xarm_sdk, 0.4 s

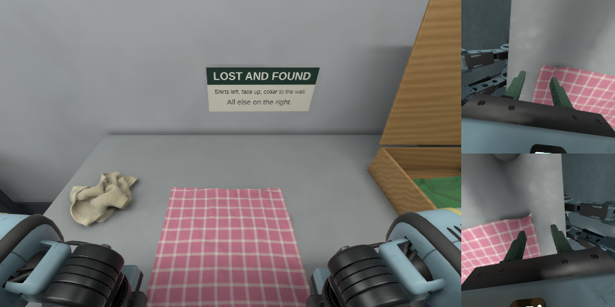R 254 -175 89, -1 0 -100, -100 -1 1, 50. L 260 191 87, 0 0 -100, 100 1 0, 50. Base. Head 0 40. Camera 152 0 604, 77 0 -64, 0 -100 0
right.set_servo_cartesian([254.1, -174.9, 88.6, 179.3, 0.2, -89.5])
right.set_gripper_position(385)
left.set_servo_cartesian([260.1, 190.9, 87.0, 179.8, -0.2, 90.4])
left.set_gripper_position(386)
base.move(0.0, 0.0, 0.0)
head.move(0.0, 40.0)

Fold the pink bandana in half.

right.set_servo_cartesian([265.1, -176.3, 60.8, 181.7, 0.2, -89.0])
right.set_gripper_position(353)
left.set_servo_cartesian([269.0, 183.3, 60.1, 178.6, -0.2, 90.4])
left.set_gripper_position(355)
base.move(0.0, 0.1, 0.0)
head.move(0.0, 40.2)
